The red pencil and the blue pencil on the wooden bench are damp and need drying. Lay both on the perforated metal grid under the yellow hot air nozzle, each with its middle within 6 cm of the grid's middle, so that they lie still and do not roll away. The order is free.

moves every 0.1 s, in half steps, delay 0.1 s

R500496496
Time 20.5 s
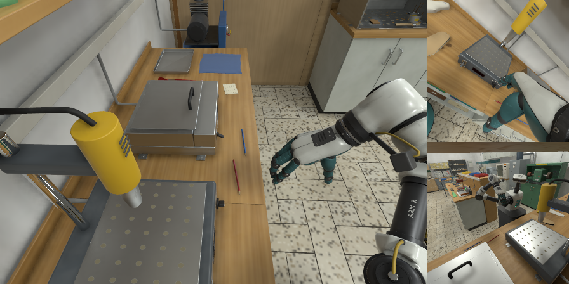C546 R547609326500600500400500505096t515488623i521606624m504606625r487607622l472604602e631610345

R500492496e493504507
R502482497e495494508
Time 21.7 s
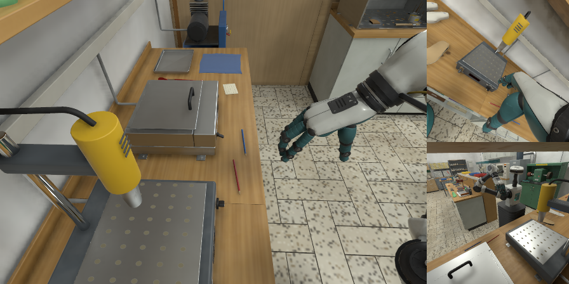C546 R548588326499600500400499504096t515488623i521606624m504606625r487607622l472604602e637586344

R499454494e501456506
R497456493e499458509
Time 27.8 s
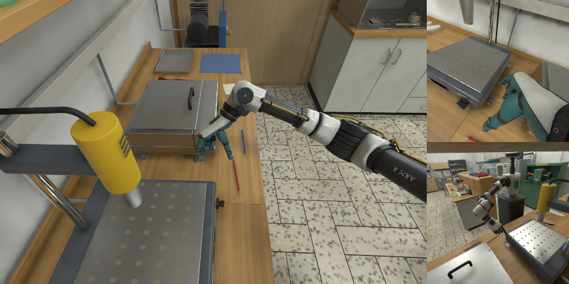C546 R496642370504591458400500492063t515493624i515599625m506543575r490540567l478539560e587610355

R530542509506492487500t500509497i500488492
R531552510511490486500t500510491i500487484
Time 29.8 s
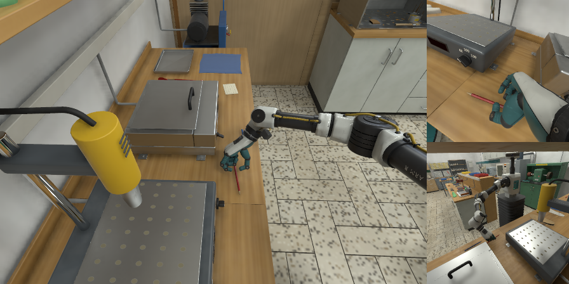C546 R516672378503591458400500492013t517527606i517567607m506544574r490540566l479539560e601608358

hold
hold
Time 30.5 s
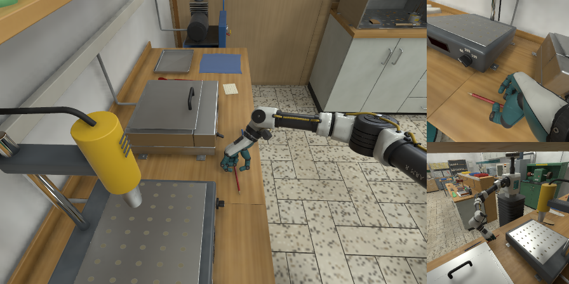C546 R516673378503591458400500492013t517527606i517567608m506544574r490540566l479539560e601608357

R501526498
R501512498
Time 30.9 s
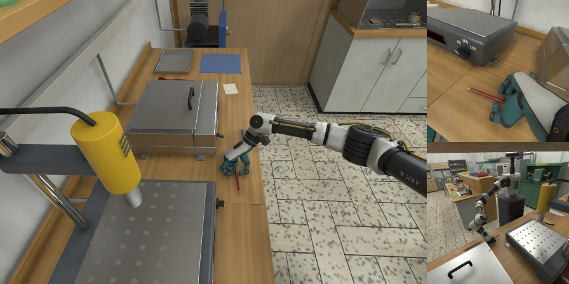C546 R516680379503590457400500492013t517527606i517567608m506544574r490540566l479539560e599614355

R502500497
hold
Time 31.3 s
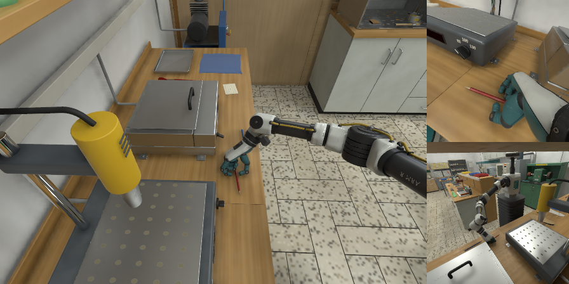C546 R516680379503591458400500492014t517527606i517567608m506544574r490540566l479539560e599615355

hold
Ri501495500
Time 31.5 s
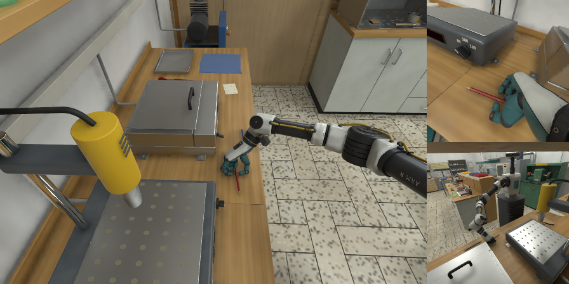C546 R516680379503591458400500492010t518529606i518565608m506544574r490540566l479539560e599615355

Ri501495500
Ri501495500
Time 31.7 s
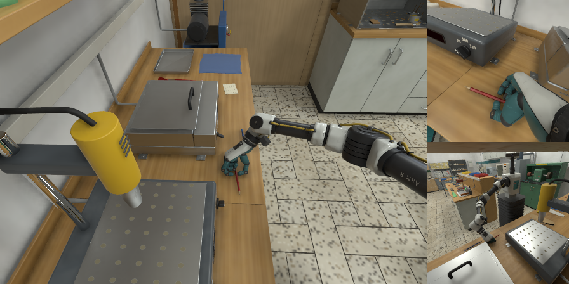C546 R516680379503591458400500492007t518532606i518562608m506544574r490540566l479539560e599615355

R500498496t500502500i501495500
Rt500503500i500495500
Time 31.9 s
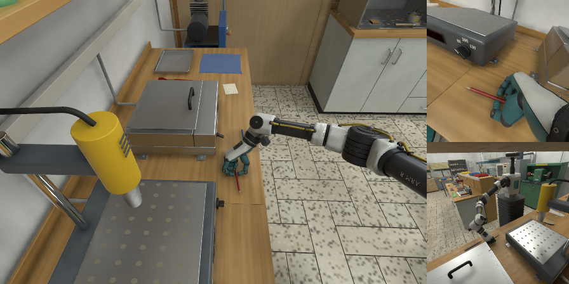C546 R516680379503591458400500492004t518532606i519558608m506544574r490540566l479539560e599615355

Rt500504500i500495500
Ri500495500
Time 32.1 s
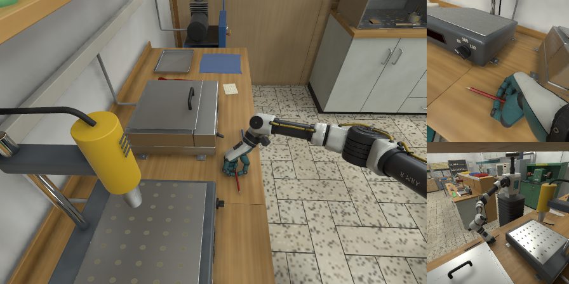C546 R516680379503591458400500492001t518534606i519555608m506544574r490540566l479539560e599615355

R502500497t500503500
Rt499500499i500499499
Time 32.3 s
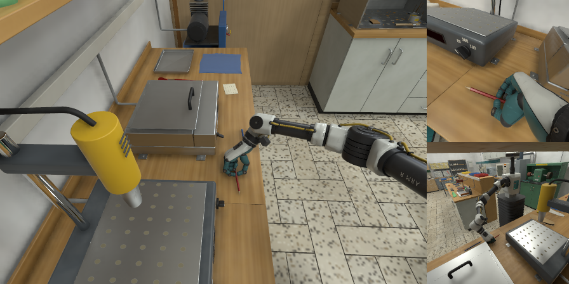C546 R516680379503591458400500492000t518535606i519553608m506544574r490540566l479539560e599615355

R502498497t500503498i501497498m500500498r500500498l500500498
Rt500506497i501494496m500500497r500500497l501500497
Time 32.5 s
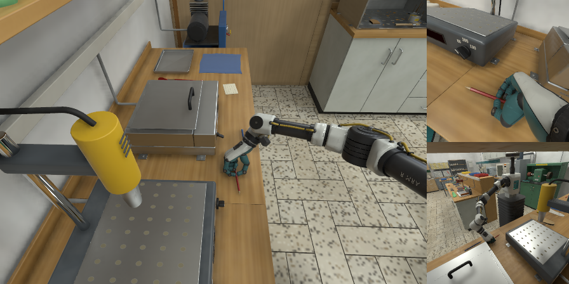C546 R516680379503591458400500492000t518535606i519553608m506544574r490540566l479539560e599615355

R501498498m500500497r500500497
Rt500505498m500500497r500500497l501501497
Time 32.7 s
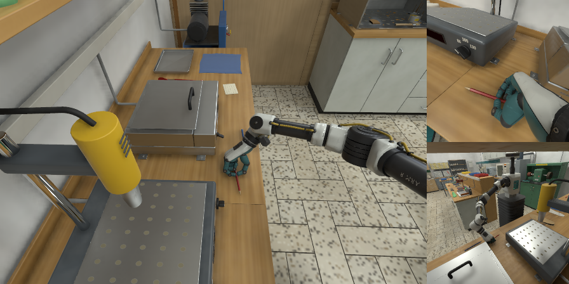C546 R516680379503591458400500492000t518536606i519553607m507544572r490540564l479539558e599615355

Rt500506497m500500497r500500497
R502500497m500500497r500500497l500500498
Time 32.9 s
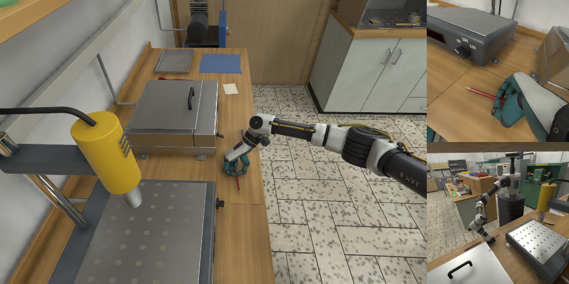C546 R516680379503591458400500492000t518536606i519553607m507544570r490540562l479540556e598615355

Rt501507497i502493496m500500497r500500497l500500498
Rm500500497l500500498
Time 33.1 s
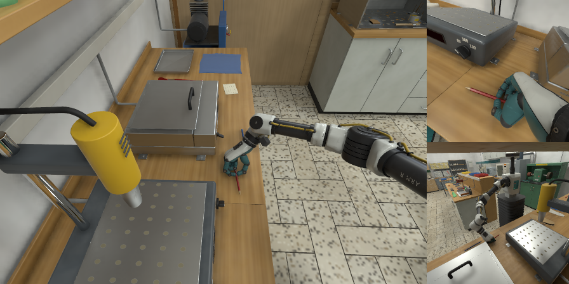C546 R516680379503591458400500492000t518536606i519553607m507544568r490540560l479540555e599615355

Rm500500497r500501497l500501498
hold
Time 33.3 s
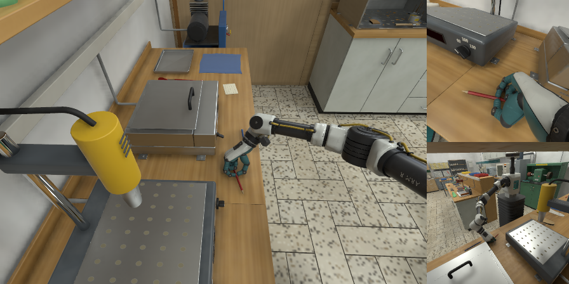C546 R516680379503591458400500492000t518536606i521553608m507544566r490540559l479540553e599615355

R502498497m500500497l500501498
R500490496500498496500i499492495m500501498r500501499
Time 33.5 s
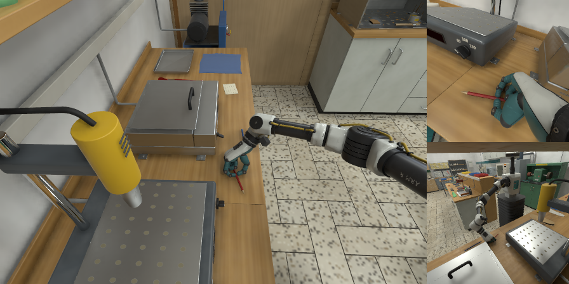C546 R516680379503591458400500492000t518536606i522553608m507544565r490541558l479540552e599615355

R496480495502496494500
R491468492504494490500t501506497i499493496m500501499r499501499l500501499
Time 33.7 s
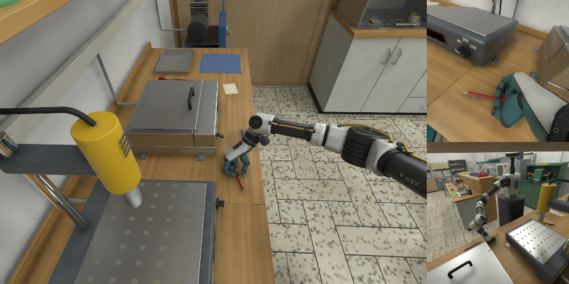C546 R516679379505591458400502491000t518536606i521553608m507544563r490541557l478541551e598615355

R488458490506492487500t501504498i499496497r499501499
R482448487511490483500t501503499i499497498m500500501l500500501
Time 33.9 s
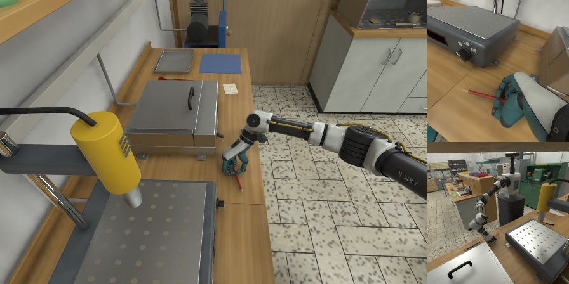C546 R515676378510591459401506489000t518536606i520553608m507545563r490542556l478542551e597615355

R476438485516490482500r500501501
R472424485522490481500i500496498
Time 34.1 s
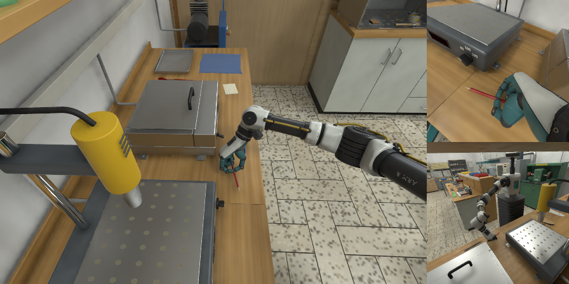C546 R513671377517592464402513485000t518536606i519553608m507545563r490542556l478542551e594615354

R466412483528492482500t501504498
R462408481531500489500t501505497i501495497r500500499
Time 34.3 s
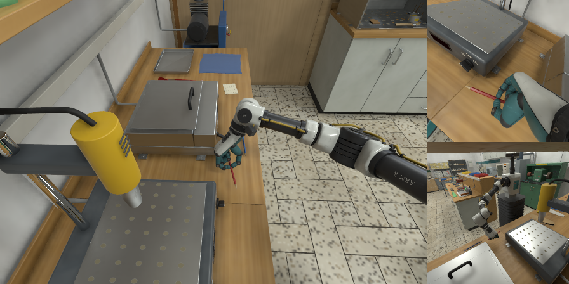C546 R510663376525593473404521484000t518536606i519553608m507545564r490543557l478541552e591615354

R460408477534506495500t501506497i501494497m500500499l501500499
R462420474529514502500i501494496
